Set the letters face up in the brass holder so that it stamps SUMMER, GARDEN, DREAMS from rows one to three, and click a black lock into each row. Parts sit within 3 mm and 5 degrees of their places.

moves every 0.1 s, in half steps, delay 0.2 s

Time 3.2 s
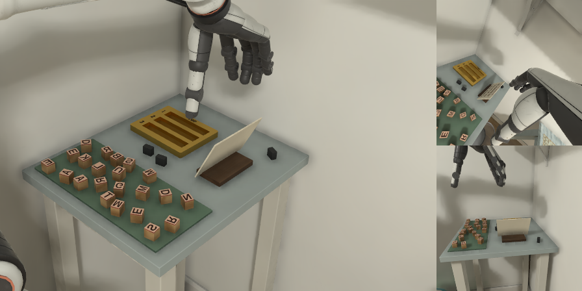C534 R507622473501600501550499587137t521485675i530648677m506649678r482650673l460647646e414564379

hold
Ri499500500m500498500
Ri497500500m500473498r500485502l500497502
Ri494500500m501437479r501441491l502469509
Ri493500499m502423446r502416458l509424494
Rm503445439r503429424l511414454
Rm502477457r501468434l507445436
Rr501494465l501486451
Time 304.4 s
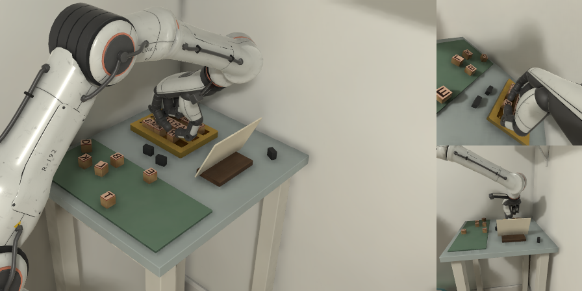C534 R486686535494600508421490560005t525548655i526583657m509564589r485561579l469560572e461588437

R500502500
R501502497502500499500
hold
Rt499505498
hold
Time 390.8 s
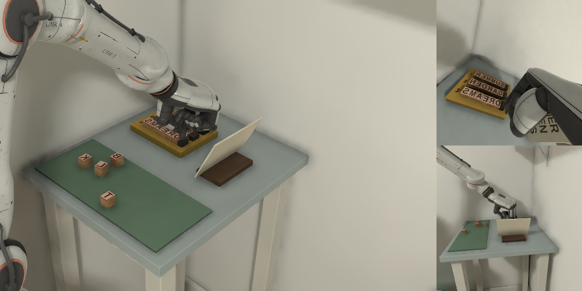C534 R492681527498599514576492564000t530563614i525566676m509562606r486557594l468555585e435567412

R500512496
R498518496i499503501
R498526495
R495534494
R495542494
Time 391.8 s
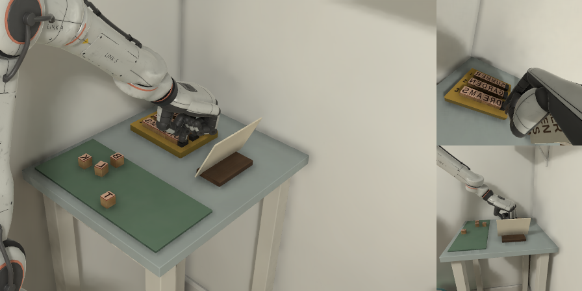C534 R492683527499598518576489564000t530563614i525563675m509562606r486557594l468555585e436567414

R492550493
R495536494i498511503
R496524495i498511503
R499510498i498511503
R502498499
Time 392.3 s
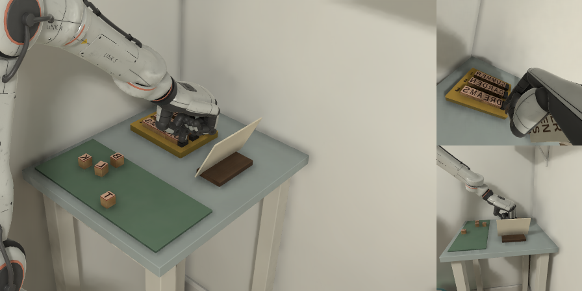C534 R492683527499599517576490564000t530563614i525565676m509562606r486557594l468555585e436568413

R502488499i498511503
R506480504i498510503
R511480510i500501500
R520486520i501497499
R526494528i501495498
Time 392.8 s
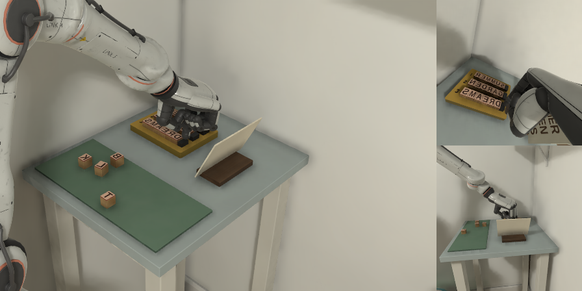C534 R492680528498599515576492564000t530563614i523574679m509562606r486557594l468555585e435567412

R524500529
R516506517i499502501
R510508507
R503510501
R499512498
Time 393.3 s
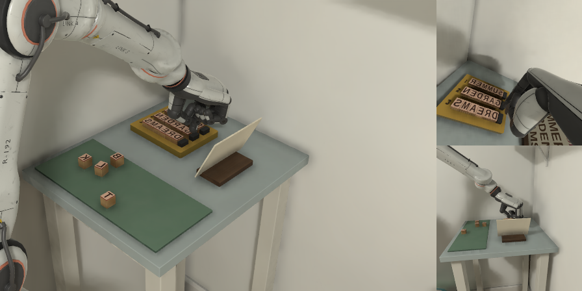C534 R498680534498599514576493564000t530563614i525567676m509562606r486557594l468555585e439570418

R499512498
R499514498
R498520495i500499500
R497528493
R495536494i500501500
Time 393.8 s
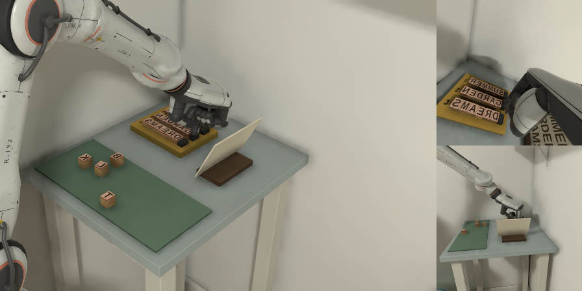C534 R498682535498599515576491564000t530563614i525567676m509562606r486557594l468555585e439570420

R495542494i500502501
R492548493
R492552493
R492556493
hold
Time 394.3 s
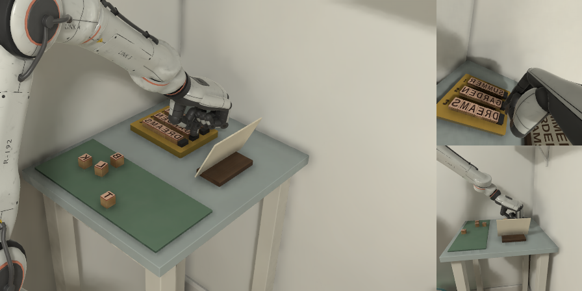C534 R499683534499598517576489564000t530562614i525564676m509562606r486557594l468555585e440570420

Ri499505502
R492550493
R493536494i499506502
R496524495i499507502
R497510497
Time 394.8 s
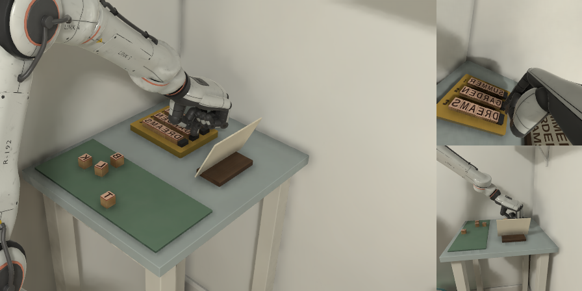C534 R498683534499598517576489564000t530563614i525565676m509562606r486557594l468555585e439570420

R498498496
R499490498i499507502
R503482503i498508502
R511480510i500496499
R520486520i500499500
